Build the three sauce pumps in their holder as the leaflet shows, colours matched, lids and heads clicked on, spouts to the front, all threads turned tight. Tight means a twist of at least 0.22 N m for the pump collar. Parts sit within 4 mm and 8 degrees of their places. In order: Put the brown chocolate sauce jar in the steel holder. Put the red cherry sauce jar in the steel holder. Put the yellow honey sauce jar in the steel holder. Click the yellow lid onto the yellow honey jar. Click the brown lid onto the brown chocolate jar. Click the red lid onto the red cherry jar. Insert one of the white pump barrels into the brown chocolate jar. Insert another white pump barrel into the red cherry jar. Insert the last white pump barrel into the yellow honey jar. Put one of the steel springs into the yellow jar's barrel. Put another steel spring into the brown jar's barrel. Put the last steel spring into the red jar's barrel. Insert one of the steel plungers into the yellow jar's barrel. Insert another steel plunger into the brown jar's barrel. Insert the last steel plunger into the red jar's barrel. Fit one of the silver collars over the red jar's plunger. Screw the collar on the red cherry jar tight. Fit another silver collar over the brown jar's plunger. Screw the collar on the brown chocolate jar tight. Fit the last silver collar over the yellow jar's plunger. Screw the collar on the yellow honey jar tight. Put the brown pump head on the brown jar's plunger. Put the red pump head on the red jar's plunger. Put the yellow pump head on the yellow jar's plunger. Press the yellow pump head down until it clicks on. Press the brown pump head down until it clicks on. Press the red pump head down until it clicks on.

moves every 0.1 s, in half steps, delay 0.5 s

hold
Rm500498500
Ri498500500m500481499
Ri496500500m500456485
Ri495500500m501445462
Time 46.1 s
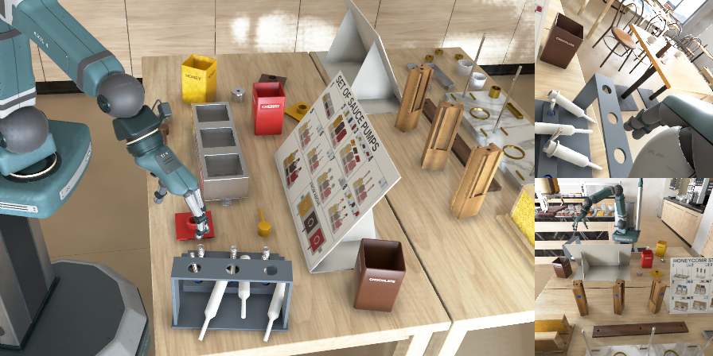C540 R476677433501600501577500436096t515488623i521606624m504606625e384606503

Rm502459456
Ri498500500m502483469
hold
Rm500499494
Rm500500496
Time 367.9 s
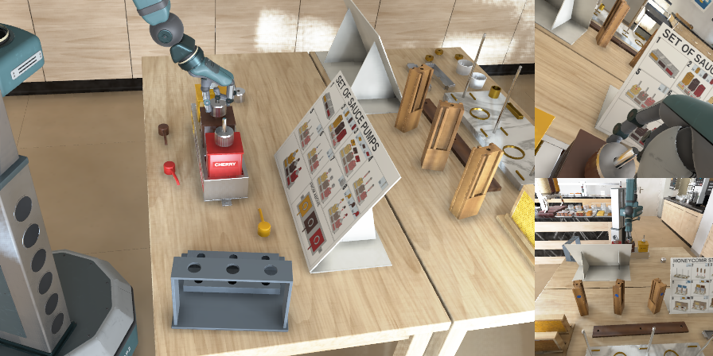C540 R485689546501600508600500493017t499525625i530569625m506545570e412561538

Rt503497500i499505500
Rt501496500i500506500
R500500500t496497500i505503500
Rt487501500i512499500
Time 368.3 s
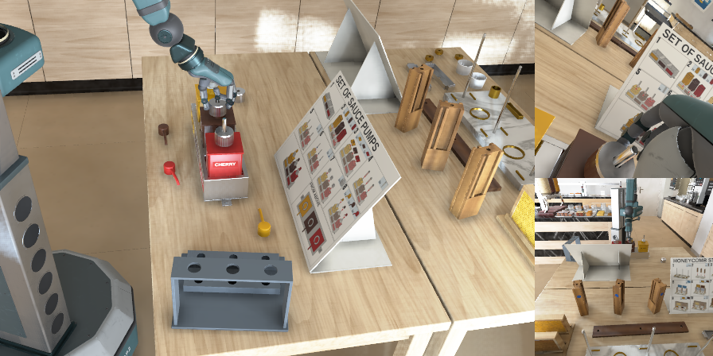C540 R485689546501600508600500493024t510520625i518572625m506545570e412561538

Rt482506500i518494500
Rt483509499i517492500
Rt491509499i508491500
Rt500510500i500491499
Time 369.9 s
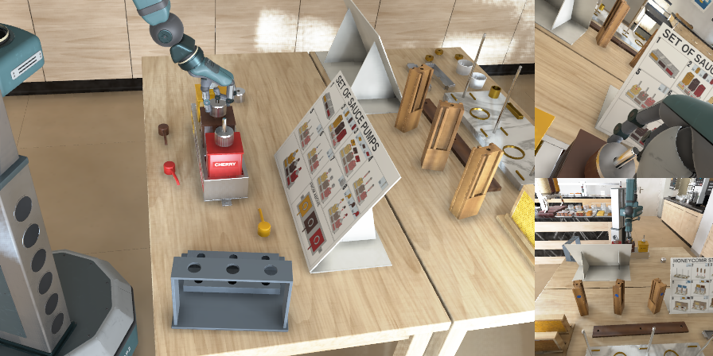C540 R485689546501600508600500493018t500524625i529570626m506545570e412561538

Rt501496500i499505500
Rt498497500i502504500
Rt491499500i510501500
Rt483504500i516496500
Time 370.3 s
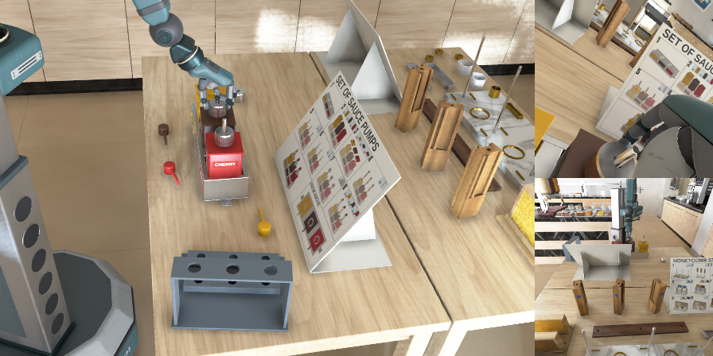C540 R485690546501600508600500493024t512519625i517573625m506545570e413561538

R500502500t481508499i518492500
Rt488510499i512491500
R500500500t497510500i503491500
Rt505511501i496490499
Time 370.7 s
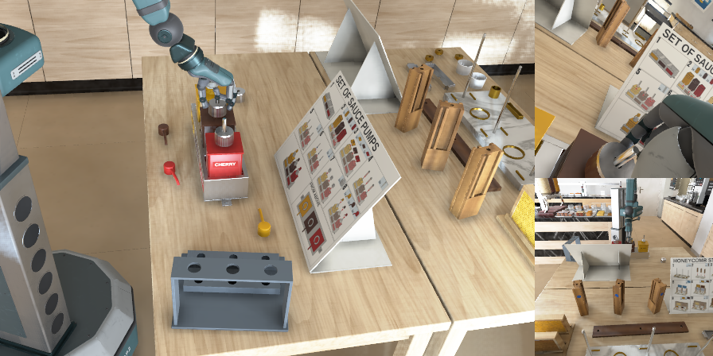C540 R485689546501600508600500493030t514516625i515577625m506545570e412561538

Rt507511500i494490498
Rt508507500i494492498
Rt509505500i494493498
Rt510503500i493494498
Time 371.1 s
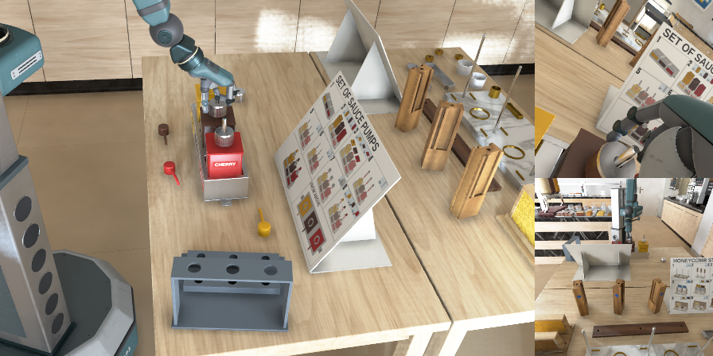C540 R485690546500600508600500493021t494522624i535571625m506545570e413561538

Rt511503500i492494498
Rt512504499i491495498
Rt513505499i491494498
Rt513506499i491493498
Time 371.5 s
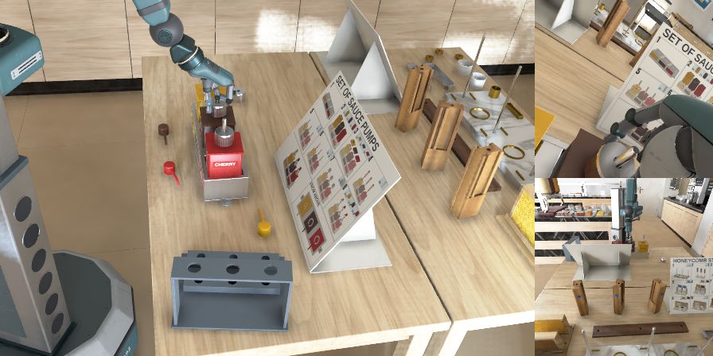C540 R485690546501600508600500493012t496528624i534567626m506545570e413561538

Rt512508498i492493498
Ri494492498
Rt504499500i497503500
Rt502496500i499506500
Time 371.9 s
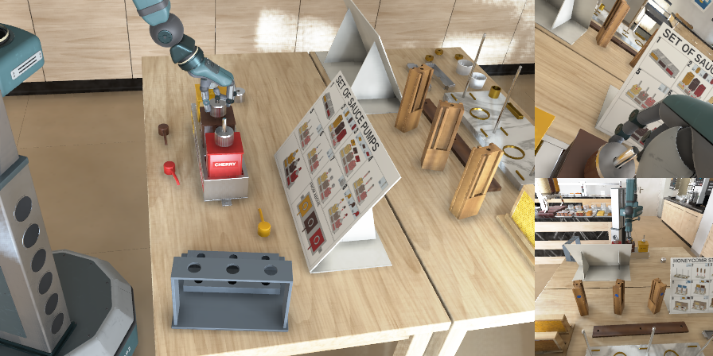C540 R485690546501600508600500493019t502523625i527570626m506545570e413561538

Rt500495500
Rt494497500i506503500
Rt486501500i514498500
Rt481507500i518493500
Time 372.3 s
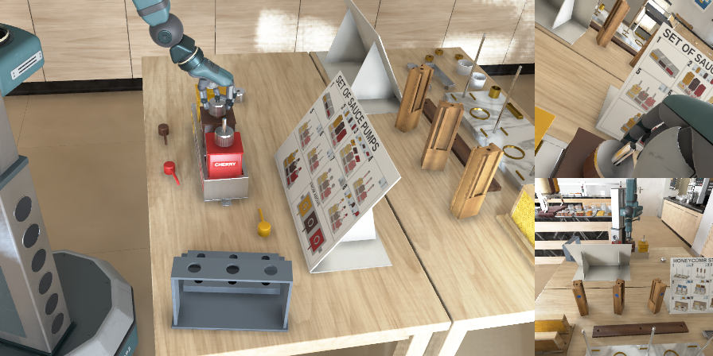C540 R485690546501600508600500493023t513520625i516572625m506545570e413561538

Rt484509499i515492500
Rt493510499i507491500
Rt502511500i499490499
Rt507511500i494489498
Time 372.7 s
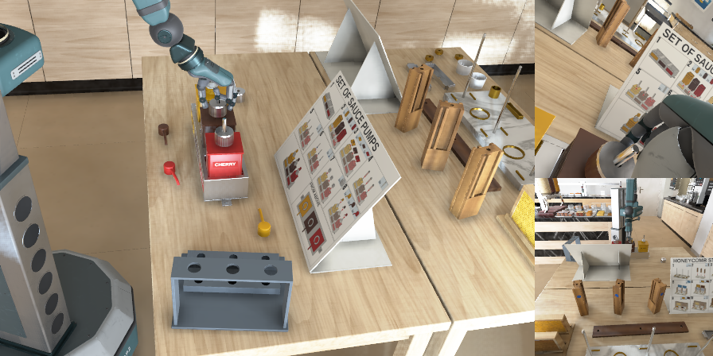C540 R485690546501600508600500493031t513515625i516578625m506545570e413561538

Rt509507501
Ri494493499
R500500500t509504500i494494498
Rt510504500i492495498
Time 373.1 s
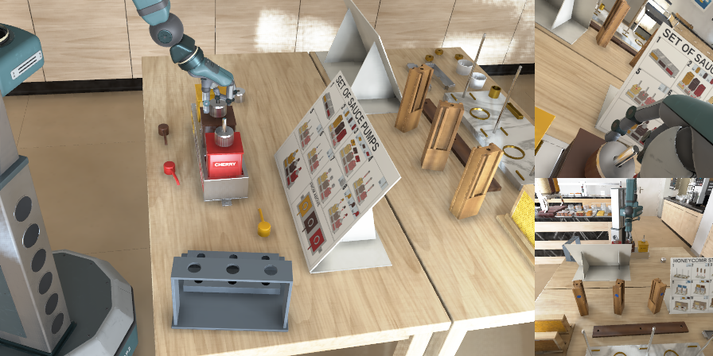C540 R485690546501600508600500493019t493523624i536570625m506545570e413561538

Rt512504499i491495498
Rt513504499i490495498
Rt514506498i491494498
Rt513508498i492493498
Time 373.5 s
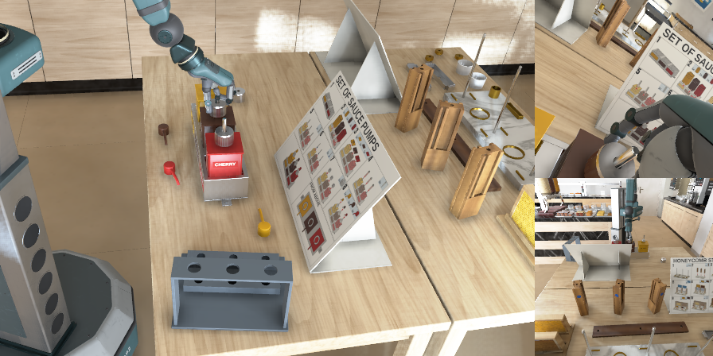C540 R485690546501600508600500493014t497527625i533567625m506545570e413561538

Rt511509499i494492499
Rt505500500i495501500
Rt503498500i498504500
Rt501496500i499505500
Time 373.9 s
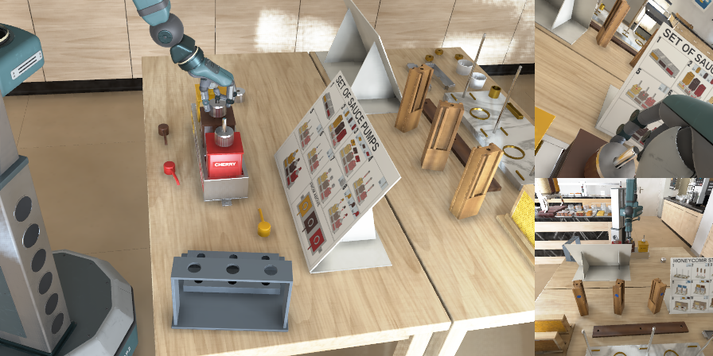C540 R485690546501600508600500493021t503522625i525571625m506545570e413561538

R500500500t497497500i504504500
Rt489500500i511500500
Rt482505500i517495500
Rt482509499i517492500
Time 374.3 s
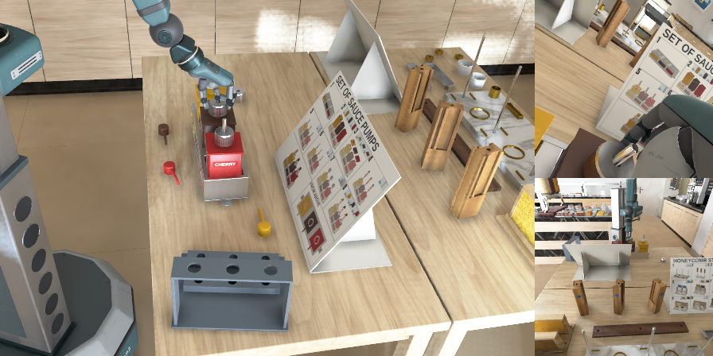C540 R485690546501600508600500493025t514519625i515573625m506545570e413561538

Rt489510499i510492500
Rt499510500i502491500
Rt506511501i496490499
Rt508511500i494490498
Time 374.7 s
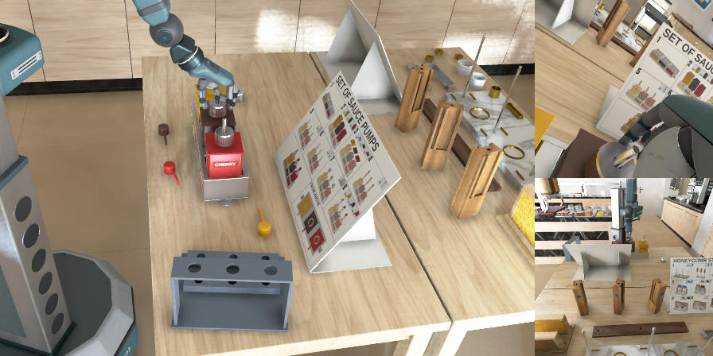C540 R485690546501600508600500493031t510515625i519578625m506545570e413561538

Rt508506500i494492498
Rt508504500i493493498
Rt510503500i493494498
Rt512503500i492495498
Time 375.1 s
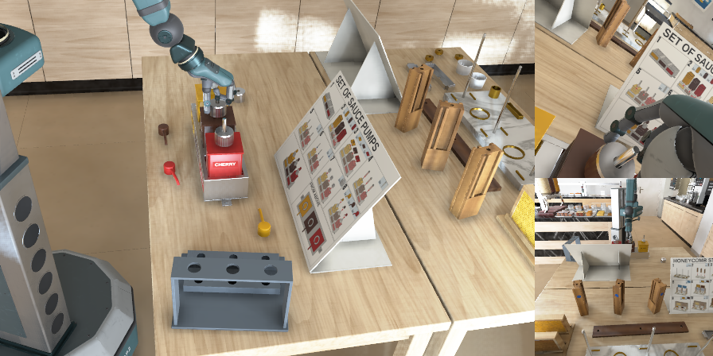C540 R485690546501600508600500493016t493525624i536568625m506545570e413561538

Rt513504499i491495498
Rt513505499i490494498
Rt513506498i491493498
Rt512508498i493493498
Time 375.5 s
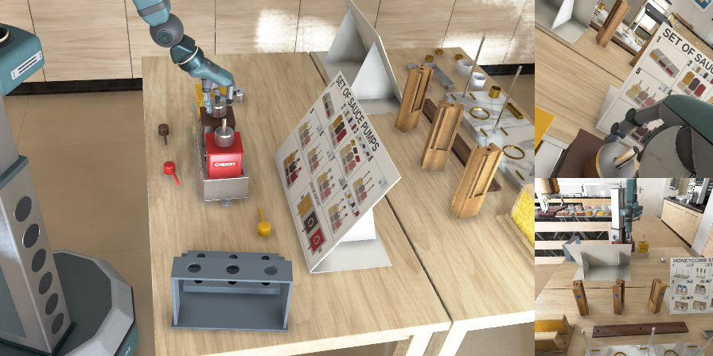C540 R486690546501600508600500493014t497527624i533567625m506545570e413561538

Ri495493499
Rt504498500i497504500
Rt502495500i499506500
R500500500t499495500i501506500
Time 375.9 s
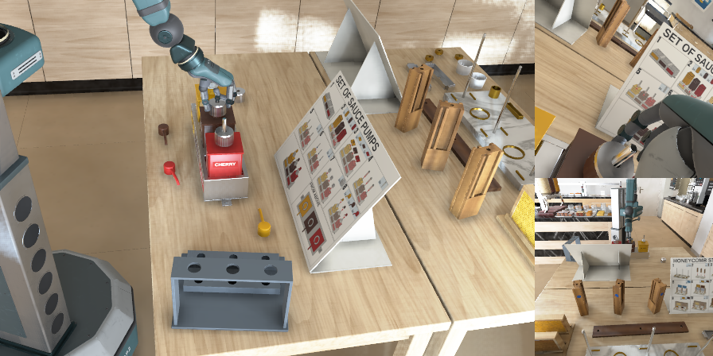C540 R485690546501600508600500493021t505522625i523571625m506545570e413561538

Rt492498500i508502500
Rt484502500i515497500
Rt481507500i518492500
Rt486509500i513491500
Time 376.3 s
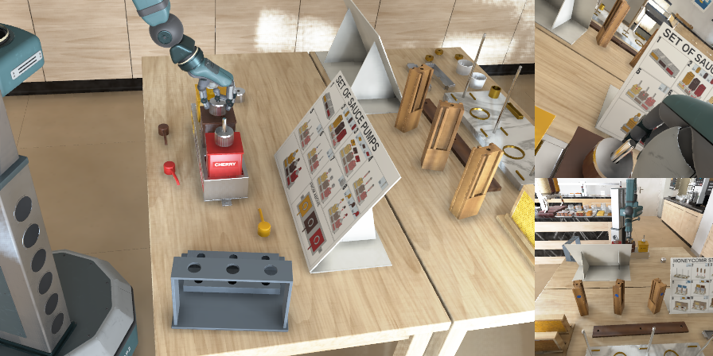C540 R485690546501600508600500493023t514520624i515573625m506545570e413561538

Rt495510500i505491500
Rt504511500i498491499
Rt507511500i494490498
Rt508506501
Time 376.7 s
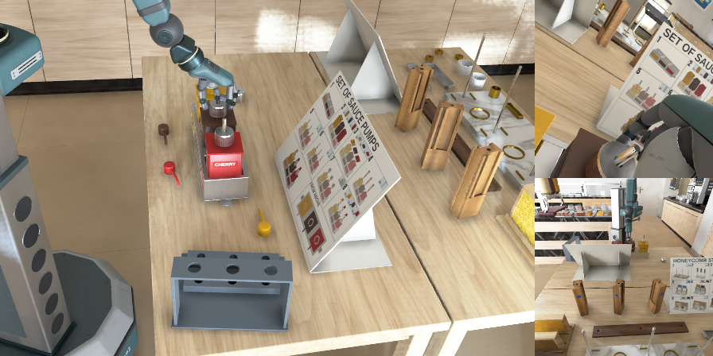C540 R485690546501600508600500493030t506516624i523577625m506545570e413561538

Rt508504500i494493498
Rt509504500i493494498
Rt511504499i492495498
Rt512504499i491495498
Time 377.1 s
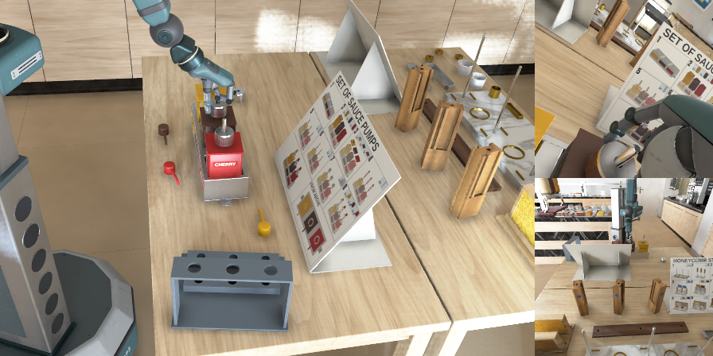C540 R485690546501600508600500493014t495527625i535567625m506545570e413561538

Rt513505499i491495498
Rt513507499i491494499
Rt512508499i492493499
Rt510510498i494492498
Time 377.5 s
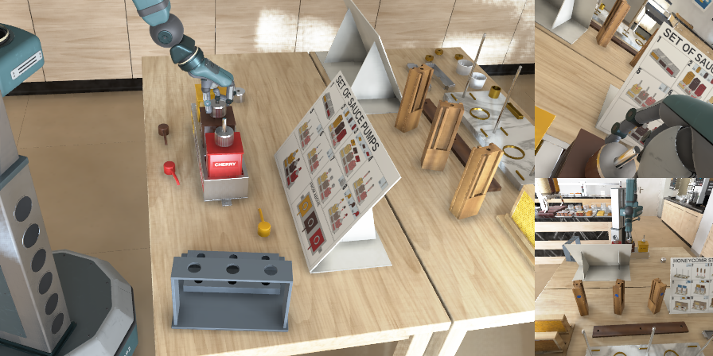C540 R485690546501600508600500493015t498526625i532567625m506545570e413561538

Rt505500500i496501500
Rt502497500i498504500
Rt500496500i499505500
Rt495498500i504503500
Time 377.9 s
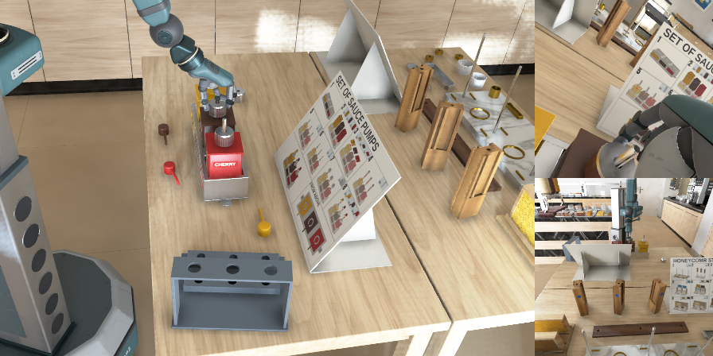C540 R485690546501600508600500493023t507520625i522572625m506545570e413561538

Rt487501500i512499500
Rt482506500i518494500
Rt483509499i517492500
Rt492510499i509492500
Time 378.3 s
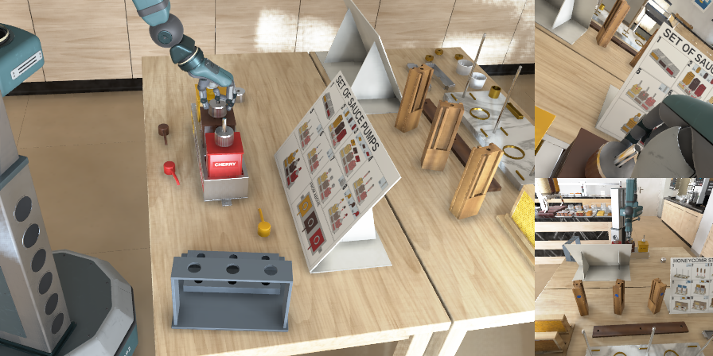C540 R485690546501600508600500493027t514518625i515575625m506545570e413561538

Rt501511500i500491499
Rt507511500i495489498
Rt509507500i494491498
Ri494492498
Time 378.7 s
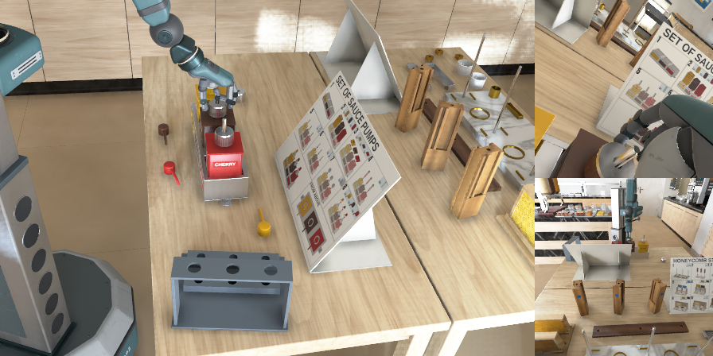C540 R485690546501600508600500493028t502517625i527575626m506545570e413561538

Rt508504500i493493498
Rt509504500i492494498
Rt511504500i491495498
R499500498t513504499i491495498
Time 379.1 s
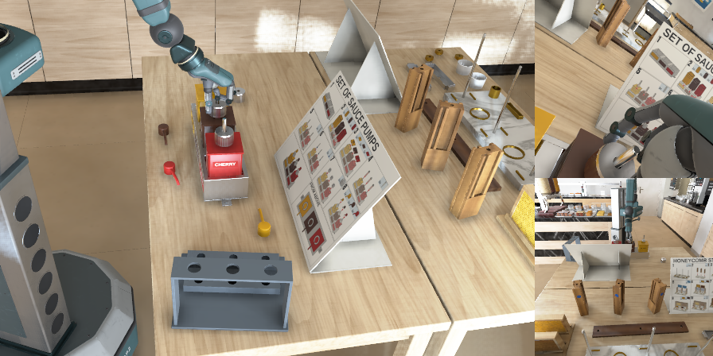C540 R485690546501600508600500493013t495528625i535567625m506545570e413561538

Rt514505499i491494498
Rt513507498i492493498
Rt511508499i493493499
Rt506499500i495502500
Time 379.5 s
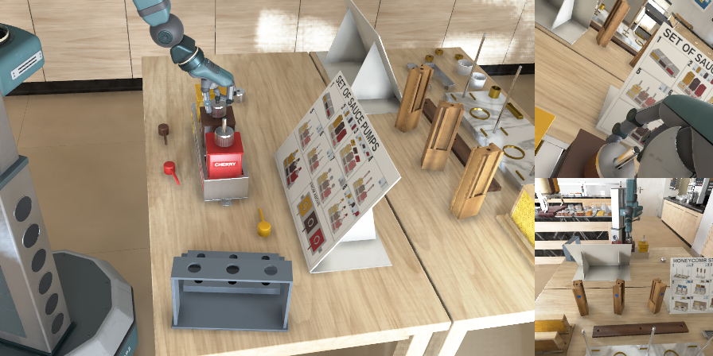C540 R486690546501600508600500493017t499525624i529569625m506545570e413561538

Rt503497500i497504500
Rt502495500i499506500
Rt498496500i502504500
Rt491499500i510501500
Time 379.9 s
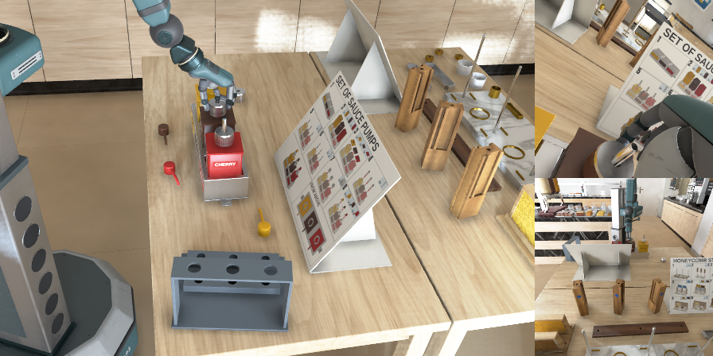C540 R485690546501600508600500493023t509520625i520572625m506545570e413561538

Rt483504500i516496500
Rt482508499i518492500
Rt488510499i512491500
Rt497510500i503491500
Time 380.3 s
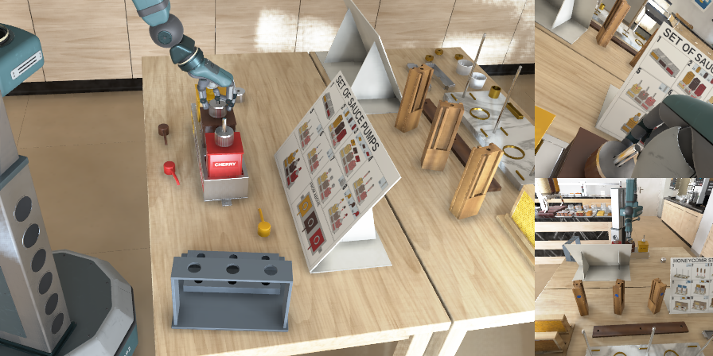C540 R485690546501600508600500493028t514517625i514576625m506545570e413561538

Rt504511501i496490499
Rt507511500i493489498
Rt508506500i495492498
Rt508504500i494493498
